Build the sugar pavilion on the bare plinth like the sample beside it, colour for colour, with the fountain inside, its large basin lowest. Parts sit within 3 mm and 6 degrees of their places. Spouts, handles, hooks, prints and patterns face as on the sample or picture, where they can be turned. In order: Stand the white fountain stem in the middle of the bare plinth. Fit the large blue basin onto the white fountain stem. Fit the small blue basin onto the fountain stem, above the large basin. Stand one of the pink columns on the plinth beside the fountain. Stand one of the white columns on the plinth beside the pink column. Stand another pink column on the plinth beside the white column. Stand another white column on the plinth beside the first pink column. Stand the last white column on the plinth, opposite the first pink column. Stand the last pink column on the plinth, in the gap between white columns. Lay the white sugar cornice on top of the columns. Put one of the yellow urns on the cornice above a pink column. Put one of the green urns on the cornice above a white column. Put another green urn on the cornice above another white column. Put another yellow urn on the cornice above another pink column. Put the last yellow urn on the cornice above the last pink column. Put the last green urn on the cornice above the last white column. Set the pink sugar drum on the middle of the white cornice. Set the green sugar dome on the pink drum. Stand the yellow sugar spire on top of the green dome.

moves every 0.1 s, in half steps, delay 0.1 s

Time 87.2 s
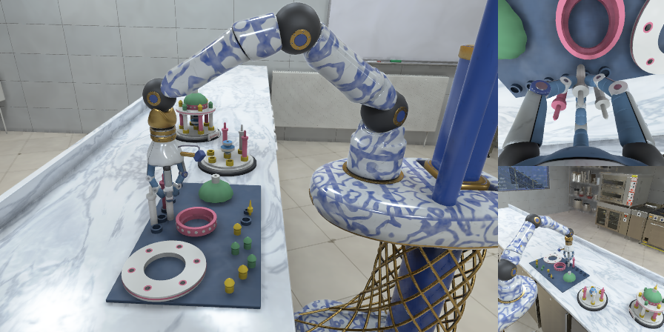C524 R452605440501600500429500429014t500485647i512507647m486508647e524506431

Rt500504498i494496497m505497497
Rt500504497i493496496m506496496
Rm506497497
hold
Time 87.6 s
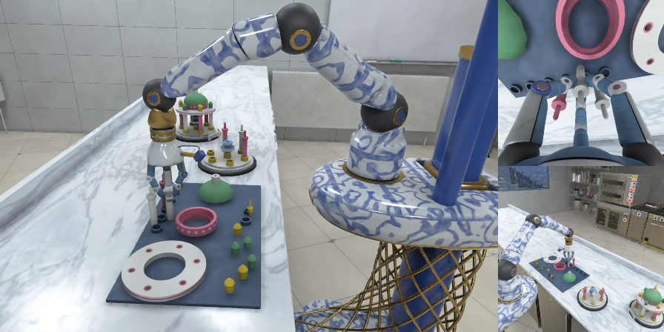C524 R452605440501600500429500429013t500485646i512507647m486508646e524506431

hold
R500486500
R502470500
R502444500
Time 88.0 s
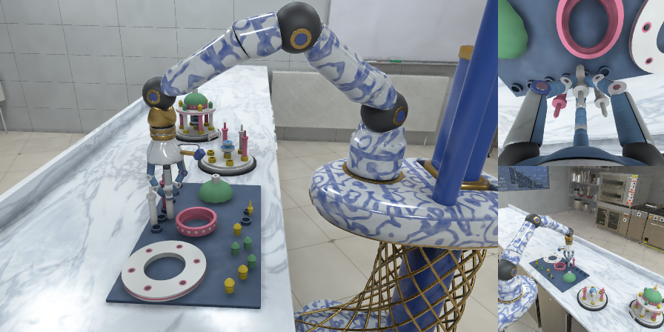C524 R452602440501600500429500429013t500485646i512507647m486508646e525504431

R502422500e522472501
R499402504e526468504
R503396510500502500500
R507404535500506500500
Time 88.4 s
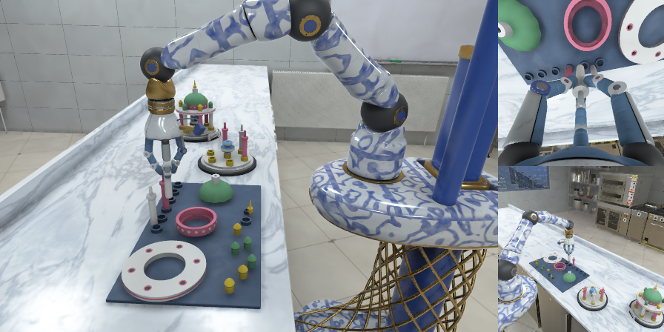C524 R452583441500600500429500429013t500485646i512507647m486508646e530497433

R510422562500508500500
R515458585500510498500
R516490601500512498500
R518510607500514500500
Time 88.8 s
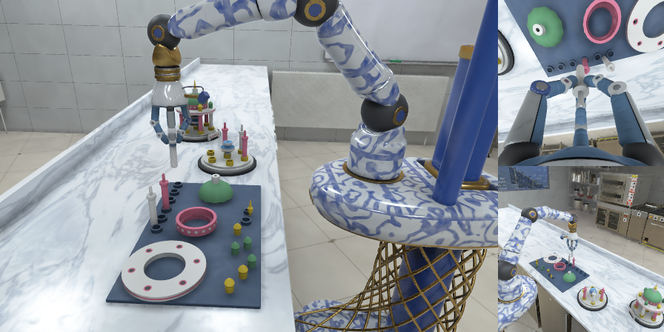C524 R455573457501600500424500435013t500485646i512507647m486508646e533492441

R518518607500514500500e493498533
R518520607500514500500e489504533
R518520607500514500500e487506537
R519520610502514500500
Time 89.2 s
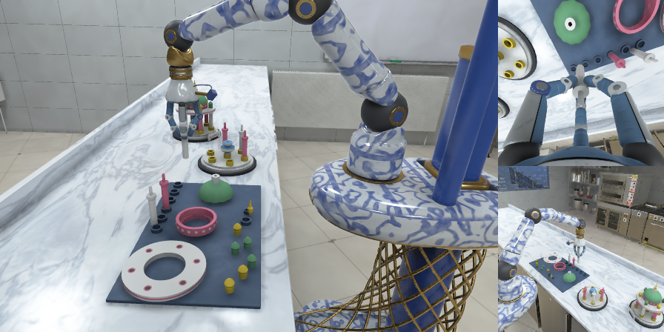C524 R459577480500600499418500443013t500485646i512507647m486508646e531492448

R518518607502514500500
R518518605502514500500
R518518607500516500500
R519520610500516500500
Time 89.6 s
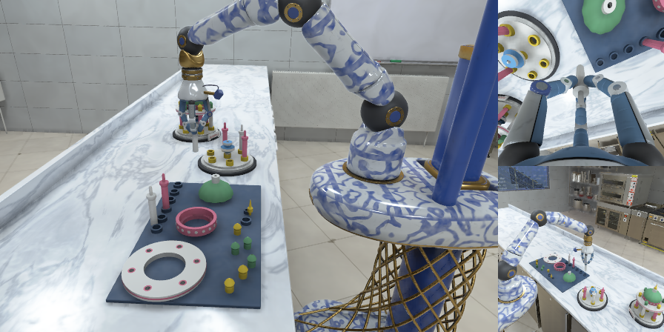C524 R463581503500600499412500452013t500485646i512507647m486508646e527495459

R518520607502514500500e479526550
R518518607502514500500e479530552
R518518605502514500500e480532558
R516520601500512500500e484532560
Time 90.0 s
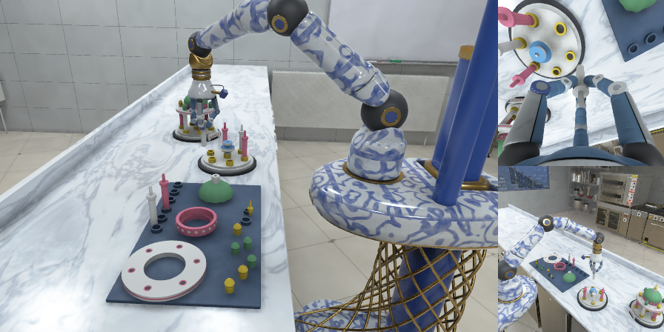C524 R467585526500600499408500462013t500485646i512507647m486508646e523501471

R516524593500510500500e486536559
R511532566502508502500
R509540540502506502500
R504534519502504500500
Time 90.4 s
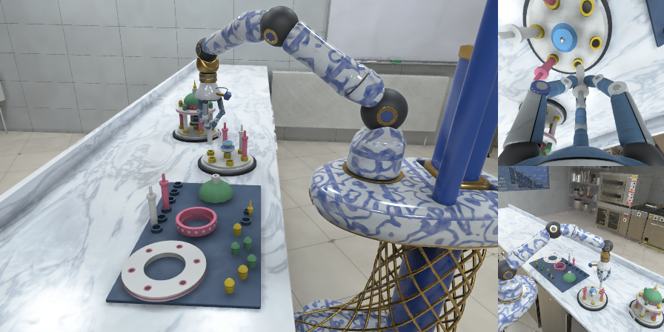C524 R470592540500600499405500468013t500485646i512507647m486508646e520508480

R501522508
R500510500
hold
hold
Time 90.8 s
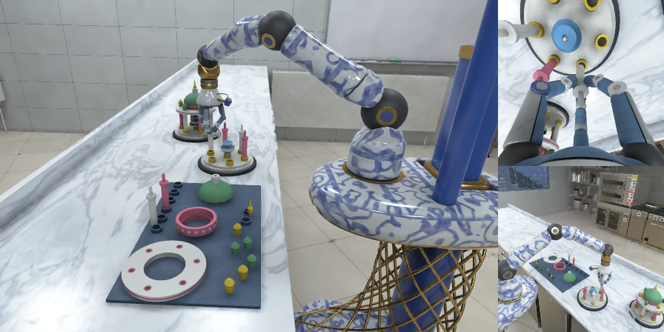C524 R470595541500600500405500468013t500485646i512507647m486508646e520509481

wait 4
R500502500
R498504500498502500500
R498504500496502501500i494496497m505497498
R500504500496500501500
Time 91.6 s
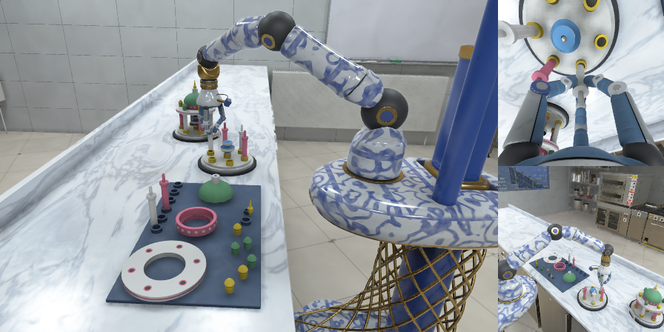C524 R469596541500600498405499469013t500485646i512507647m486508646e519510482

R500504498
R500508498
R500508500
R502508502
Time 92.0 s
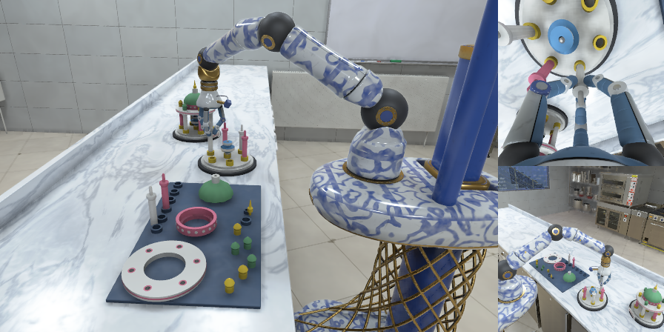C524 R469598541500600497405499469013t500485646i512507647m486508646e519510482

R500508500
R500510500
R500510500
R500508500
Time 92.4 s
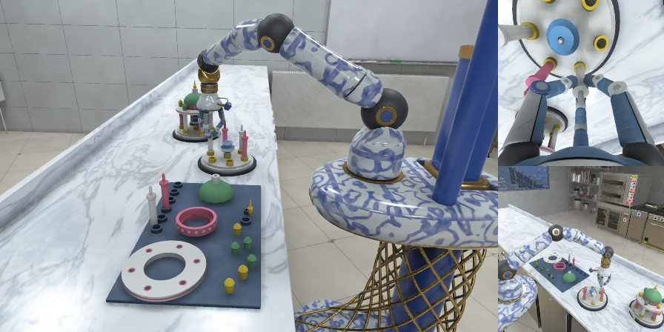C524 R469600541500600498405499469013t500485646i512507647m486508646e519511482

R500506500
R500506500
hold
hold
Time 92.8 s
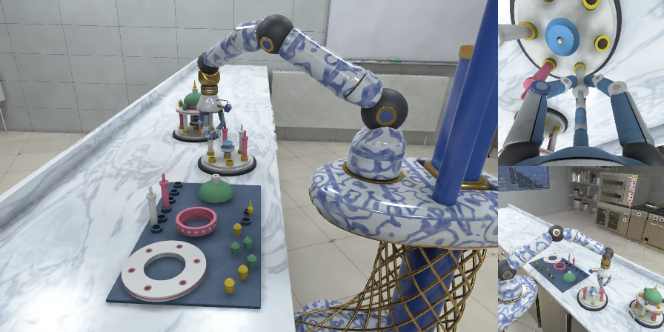C524 R469601541500600498405499469013t500485646i512506647m486508646e519511483

hold
Rt500502500i497498499m502498499
Rt500501500i499500500m501500500
Rt500499500i501501500m499501500
Rt500498500i501501500m498501500
Rt500497499i502501499
Ri502501500m497501500
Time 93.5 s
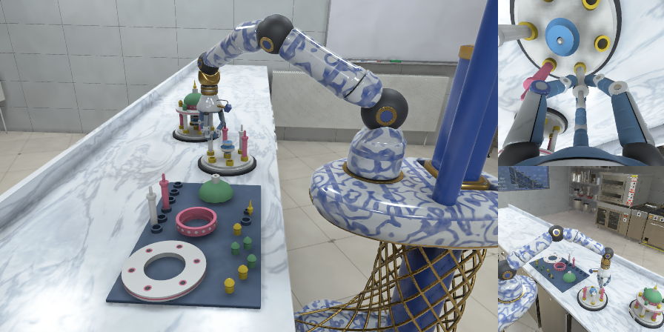C524 R469601541500600498405499469017t500483647i513508647m485509647e519511483

Rt500492500i509505500m493504500
Rm494504500
hold
Rt500498500
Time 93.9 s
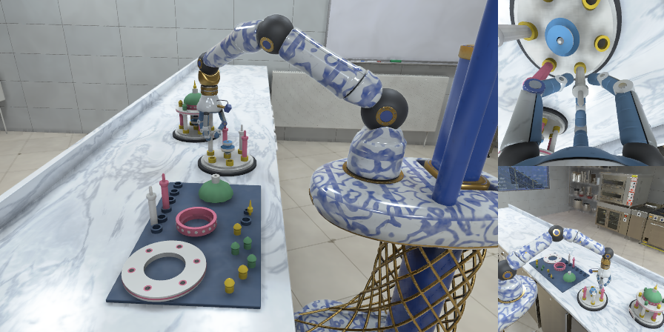C524 R469601541500600498405499469032t500476646i520512647m479512647e519511483

hold
hold
R500494500
R500482500
R501460494
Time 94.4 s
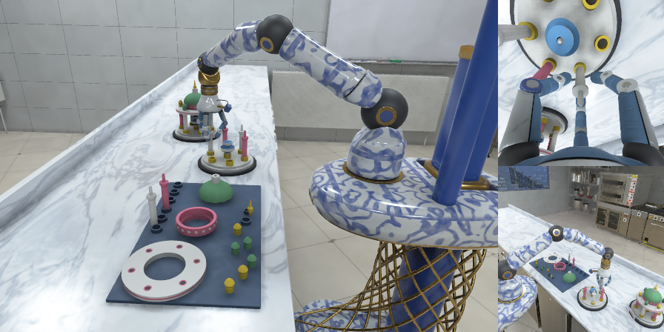C524 R469600541500600497405499469035t500475646i522513647m478513647e519511482

R498434488
R491432462
R482456427
R475480402e503474434
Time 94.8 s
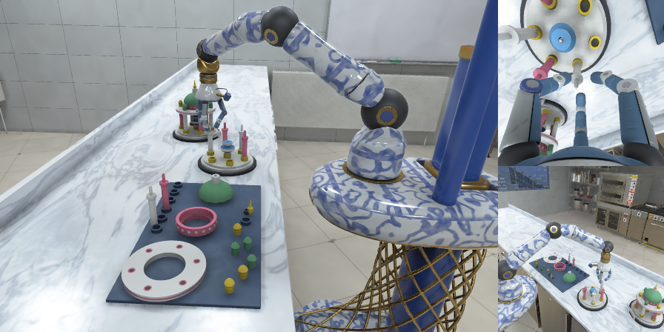C524 R468588535499600498405499469035t500475646i522513647m478513647e522504476

R474492394e501480432
R474498392500498498500e505482434
R476498392e506484438
R475496390e508488441
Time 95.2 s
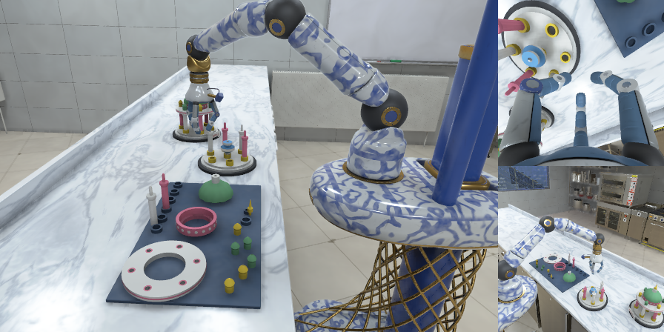C524 R463587513500600498405499468035t500475646i522513647m478513647e523500462

R474498392e508492445
R474498394500498500500e507496448
R474498392e507498448
R474496392e505502450
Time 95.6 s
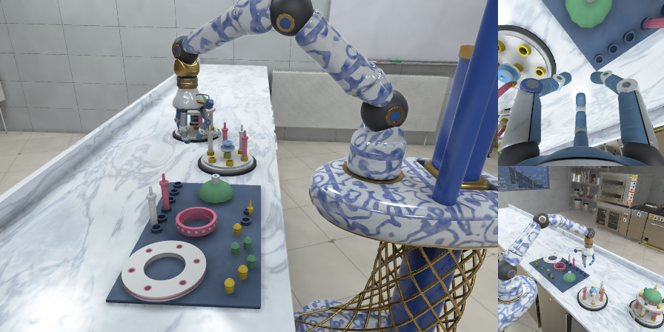C524 R457586490500600499405500467035t500475646i522513647m478513647e525498450

R474496394e503506452
R474498394500498500500
R474498394
R474498392
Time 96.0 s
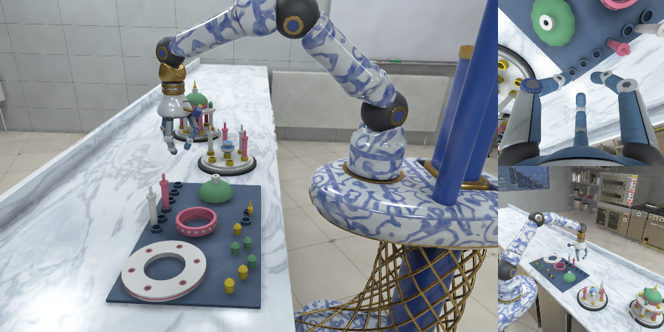C524 R451585467500600499406500467035t500475646i522513647m478513647e525500440

R474498392
R474498396500498500500
R477498400
R481506417e492530467
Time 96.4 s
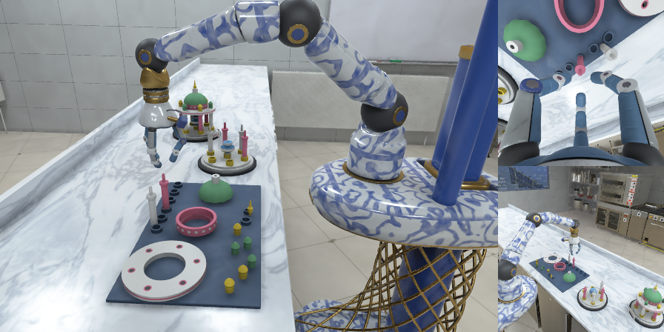C524 R446585444501600500406501466035t500475646i522513647m478513647e524505432

R486522440
R491530464
R496526485
R499516496
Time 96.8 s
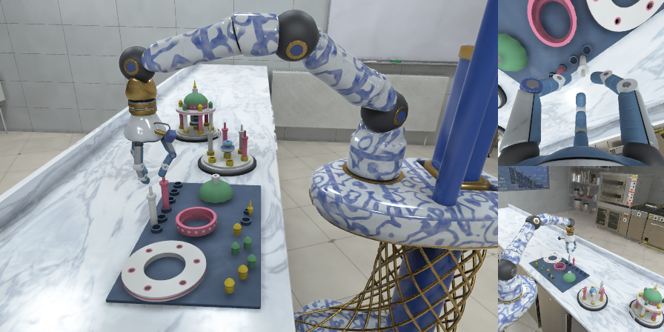C524 R443590433501600500406501466035t500475646i522513647m478513647e522510428

R500506500
hold
hold
hold
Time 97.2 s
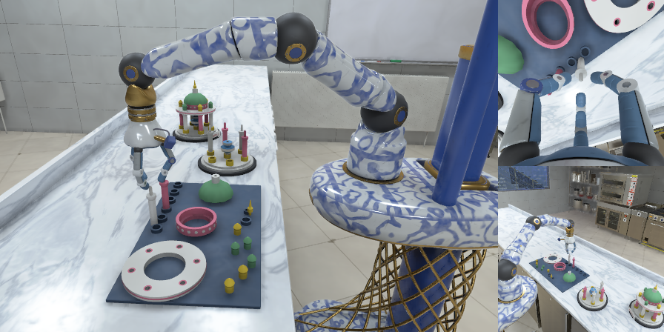C524 R443591433501600499406500466035t500475646i522513647m478513647e522510428

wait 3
R500508502
R498520502
R498534502
R500544500
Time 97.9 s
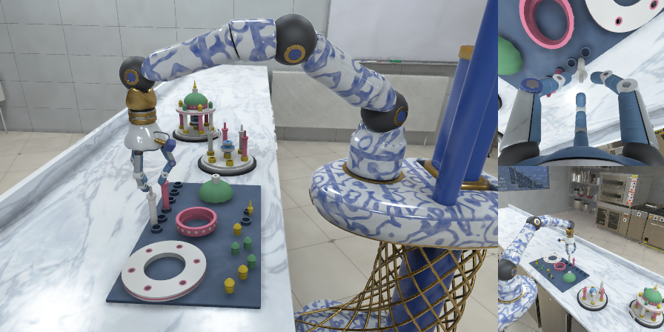C524 R443595433501600499406501466035t500475646i522513647m478513647e521512428

R500548500500498500500
R500542500
R500532502
R500520500
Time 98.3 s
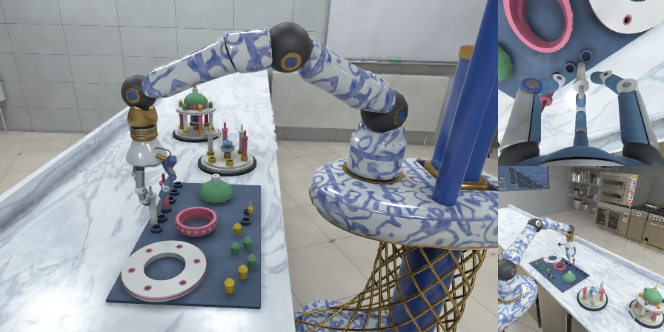C524 R443604433501600499406501465035t500475646i522513647m478513647e520515428

hold
hold
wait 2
R500500500t500502500i497498500m503499500
Rt500505500i495497500m504498500
